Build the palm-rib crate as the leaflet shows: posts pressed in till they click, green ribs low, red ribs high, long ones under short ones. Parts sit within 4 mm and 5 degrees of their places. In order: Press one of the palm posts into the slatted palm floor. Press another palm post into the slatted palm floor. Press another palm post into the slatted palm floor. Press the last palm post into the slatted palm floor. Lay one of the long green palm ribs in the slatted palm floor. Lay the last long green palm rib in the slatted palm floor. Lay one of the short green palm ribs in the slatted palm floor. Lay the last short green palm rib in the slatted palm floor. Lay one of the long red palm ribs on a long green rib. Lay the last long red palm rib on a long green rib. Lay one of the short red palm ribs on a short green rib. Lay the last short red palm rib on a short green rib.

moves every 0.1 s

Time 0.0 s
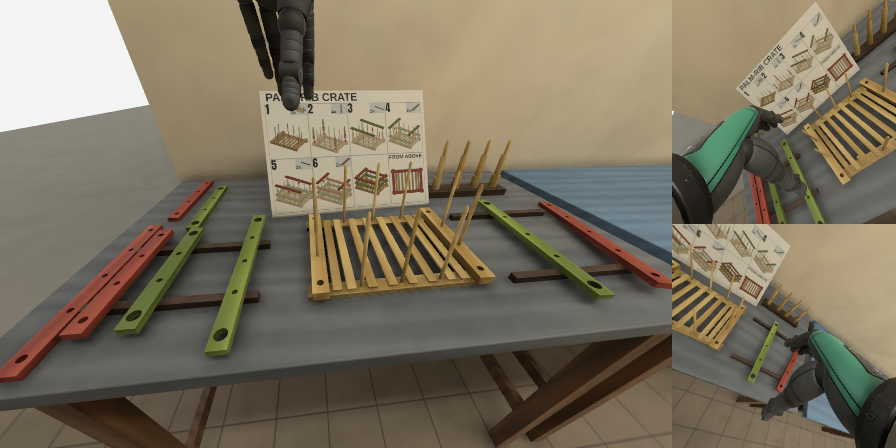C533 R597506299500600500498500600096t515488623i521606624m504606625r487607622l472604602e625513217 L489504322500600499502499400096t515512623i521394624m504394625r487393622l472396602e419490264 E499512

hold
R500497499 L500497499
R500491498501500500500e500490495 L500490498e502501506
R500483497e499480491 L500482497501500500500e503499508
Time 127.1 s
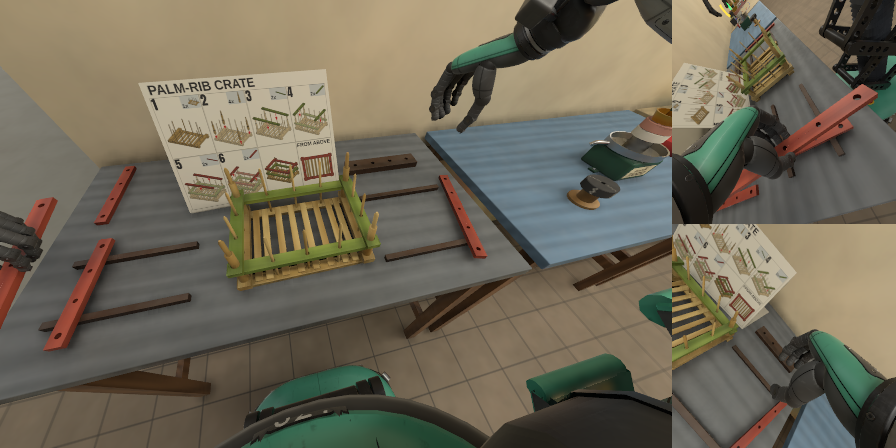C551 R555549356500600500445500584040t514519624i521574625m504574625r488575622l472577609e619532275 L372584293499600500406499467020t516469623i521433625m504434624r487434622l473435610e373537212 E486544

L552481506500481499500
L553483506500481499500
L554483507501481499500
L553483507501481499500
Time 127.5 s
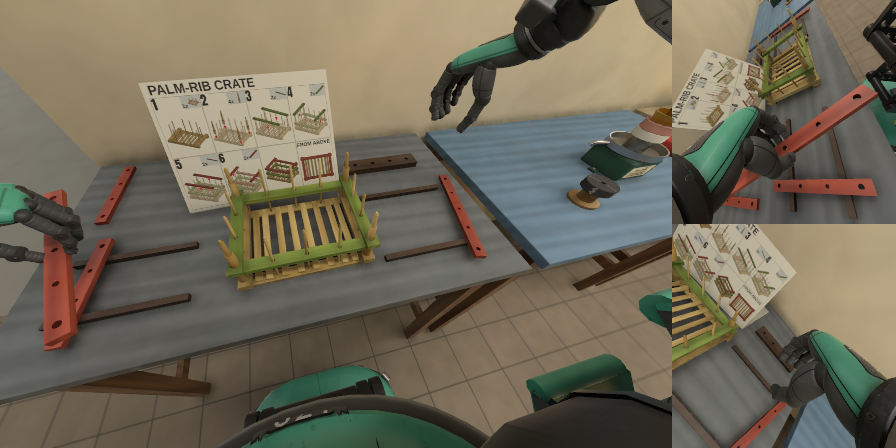C551 R555549356500600500445500584040t514519624i521574625m504574625r488575622l472577609e619532275 L395577296499600500418499443020t516469623i521433625m504434624r487435622l473435610e374529203 E486544

L553483507501482499500
L553483507500482499500
L553482508500481499500
L553483508501481499500
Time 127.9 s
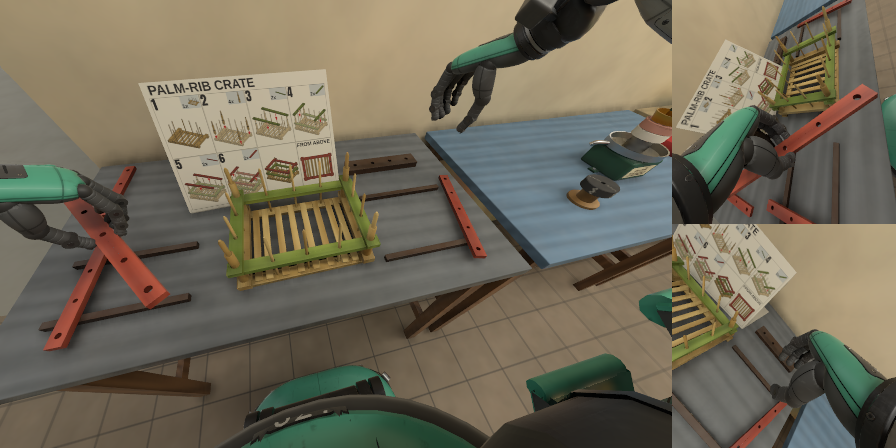C551 R555549356500600500445500584040t514519624i521574625m504574625r488575622l472577609e619532275 L417570299499600499436499423020t516469623i521433625m504434624r487435622l473435610e374528203 E486544

L553483507501481500500
L553483507500481500500e497524540
L553482507500481499500e500526552
L553482507500481499500
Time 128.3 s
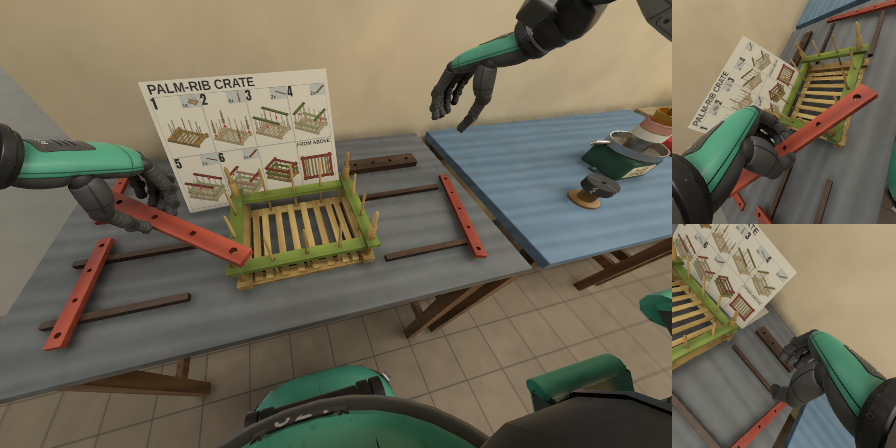C551 R555549355500600500445500584040t514519624i521574625m504574625r488575622l472577609e619532275 L439563302499600500459499409020t516469623i521433625m504434624r487435622l473435610e373537218 E486544

L553483507500481499500
L553483507500481499500
L553483507500481499500
L554483507500481499500e543490575
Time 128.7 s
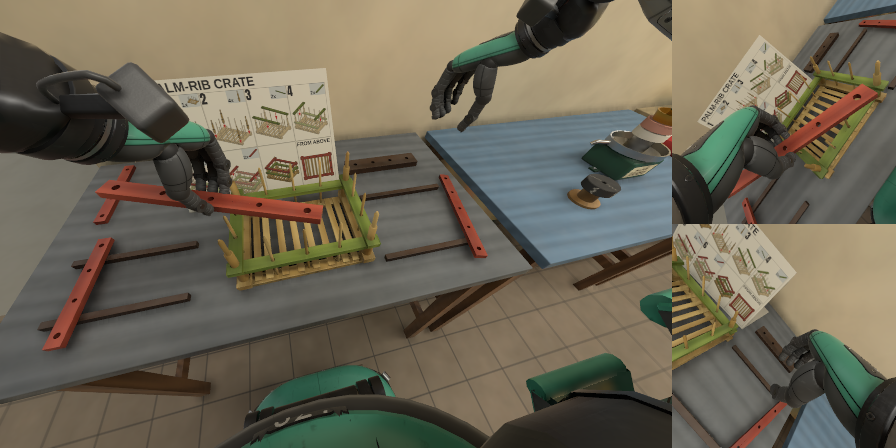C551 R555549355500600500445500584040t514519624i521574625m504574625r488575622l472577609e619532275 L461556305500600499486499401020t516469623i521433625m504434624r487435622l473435610e383543250 E486544

L554483506500481500500e546471566
L554486506500482500500e546456553
L550498506500483500500e544454539
L544513505500485499500e539459526
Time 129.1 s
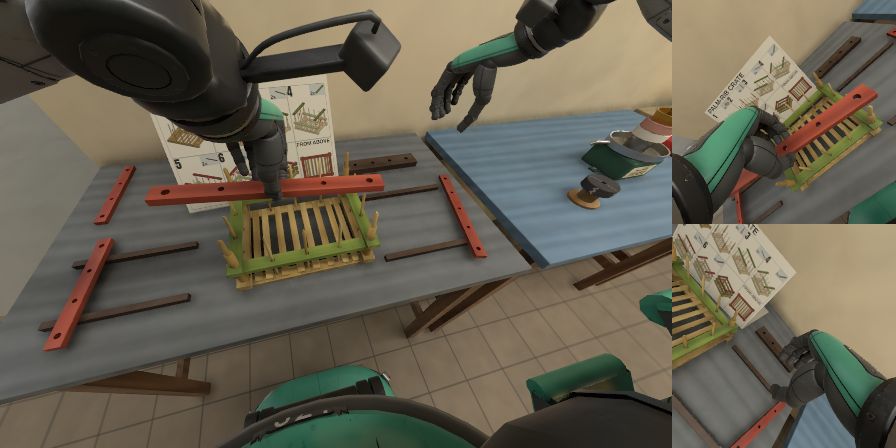C551 R555549355500600500445500584040t514519624i521574625m504574625r488575622l472577609e619532275 L483553308499600499512499401020t516469623i521433625m504434624r487435622l473435610e402528274 E486544

L530528503500489499500e526472514
L516536502500494499500e513492507
L505533501e505506503
L501524500t501477491i499515495m501506499
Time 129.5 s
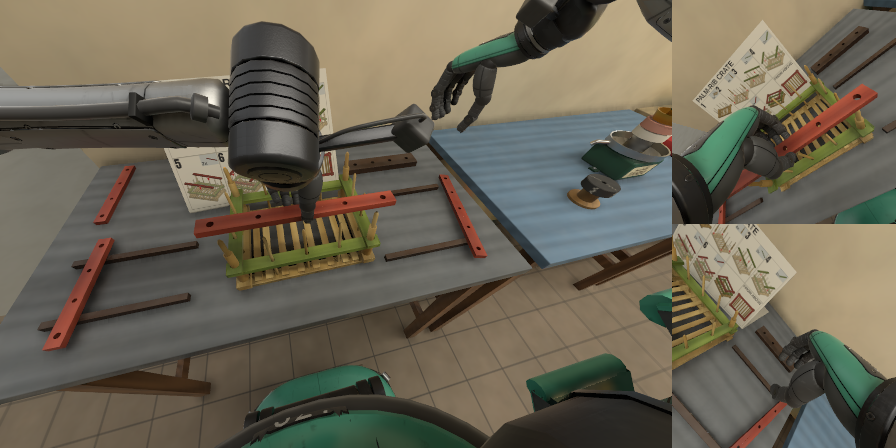C551 R555549355500600500445500584040t514519624i521574625m504574625r488575622l472577609e619532275 L489566309499600499520499402020t516469623i521433625m504434624r487435622l473435610e410522278 E486544

L500513499
L500507499
hold
hold
